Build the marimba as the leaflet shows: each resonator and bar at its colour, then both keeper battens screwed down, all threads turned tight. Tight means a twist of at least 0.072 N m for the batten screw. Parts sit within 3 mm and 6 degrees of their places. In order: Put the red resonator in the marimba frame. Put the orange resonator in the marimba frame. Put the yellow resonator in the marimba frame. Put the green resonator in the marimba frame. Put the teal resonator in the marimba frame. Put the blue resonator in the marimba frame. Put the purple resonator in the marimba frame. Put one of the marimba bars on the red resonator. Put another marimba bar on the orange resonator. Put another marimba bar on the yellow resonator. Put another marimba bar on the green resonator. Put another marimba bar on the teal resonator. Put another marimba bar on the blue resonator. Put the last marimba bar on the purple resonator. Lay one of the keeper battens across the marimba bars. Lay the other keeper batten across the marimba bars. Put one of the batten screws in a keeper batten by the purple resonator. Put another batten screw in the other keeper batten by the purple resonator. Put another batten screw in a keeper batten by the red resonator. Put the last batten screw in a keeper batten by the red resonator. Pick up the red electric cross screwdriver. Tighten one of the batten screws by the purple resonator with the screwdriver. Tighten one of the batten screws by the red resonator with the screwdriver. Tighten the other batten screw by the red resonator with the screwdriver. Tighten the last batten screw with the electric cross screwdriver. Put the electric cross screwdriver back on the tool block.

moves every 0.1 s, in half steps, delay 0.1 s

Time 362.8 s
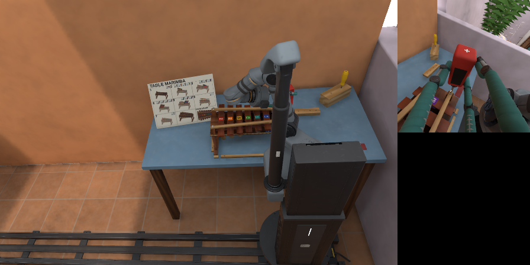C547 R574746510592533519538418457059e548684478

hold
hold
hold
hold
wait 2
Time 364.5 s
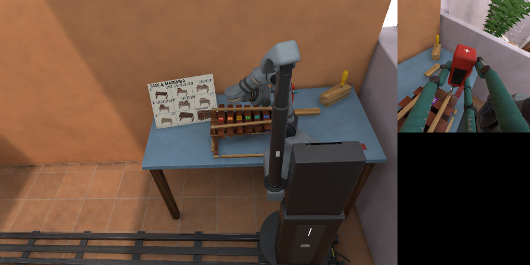C547 R574743510591534522541418459059e552683476

R440488506500478500500
R405498510500464500500
R378502510501454501500
R367502510500448503500
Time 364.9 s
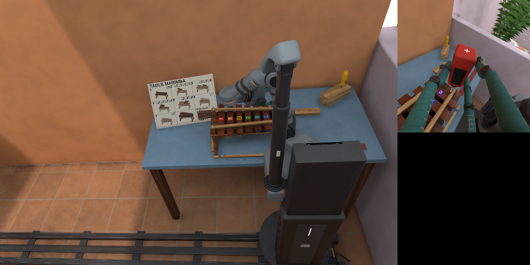C547 R559741512585535540549418469059e544684471

R361500509500446503500
R360500508500444503500
R358498504500444503500
R357496499500446503500
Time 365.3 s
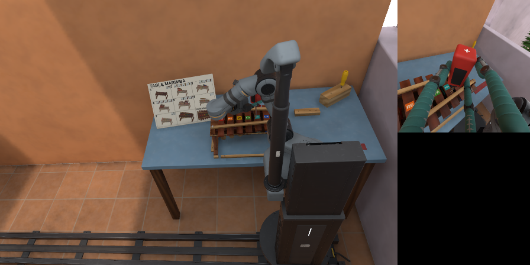C547 R529741515562536570558419490059e534685463

R356496495501446501500
R359494495503446500500
R366492494503450500500
R377492492503454500500
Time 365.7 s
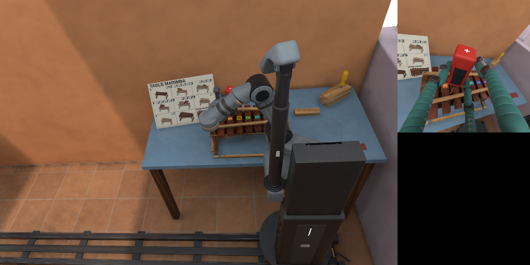C547 R499740515531535588557419512059e527687457

R398496491501462499500
R422500493501470499500
R455512496501482501500
R483522499
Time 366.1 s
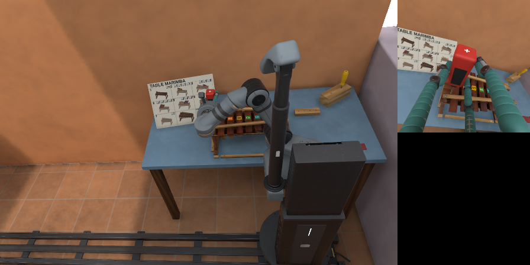C547 R479740514509534594552418524059e523688455

R499516501
R501506501
hold
hold
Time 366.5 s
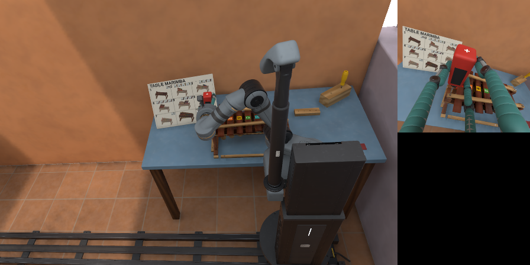C547 R478743514508534594552418525059e523689455

hold
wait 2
R501502499
R500506497
R500508497
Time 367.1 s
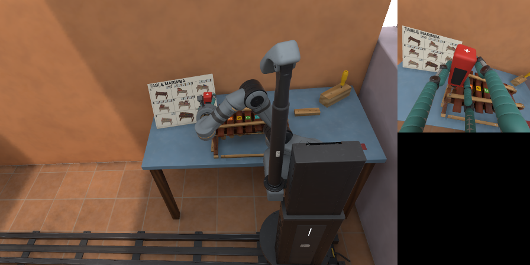C547 R478743514508534594552418525059e522689455

R500508497
R501508499
R501508501
R501508501
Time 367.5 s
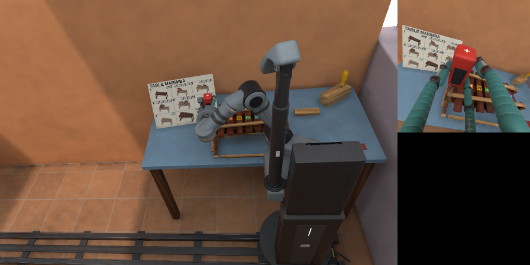C547 R478745514507533594552418525059e521689455

R500510500
R500512500
hold
hold
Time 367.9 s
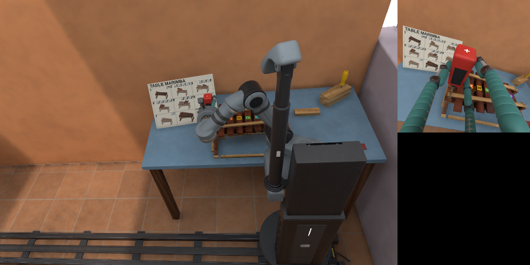C547 R478745513507532594553418524059e521689455

hold
R500512503
hold
hold
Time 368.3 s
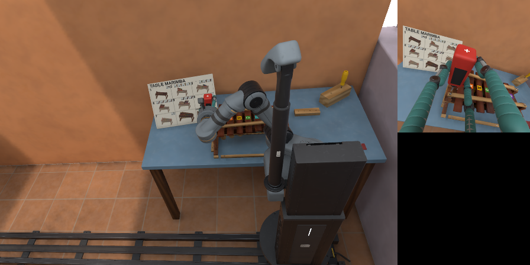C547 R478745513507532594553418524059e521690455

R500512503
hold
hold
hold
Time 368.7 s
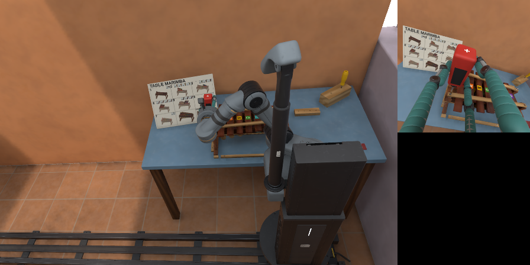C547 R478745513507533594553418524059e521690455

hold
R500512503
hold
hold
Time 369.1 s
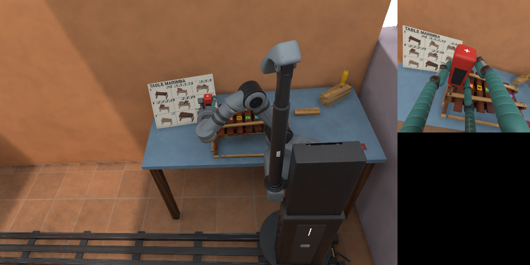C547 R478745513507533594553419524059e521690455

hold
hold
hold
hold
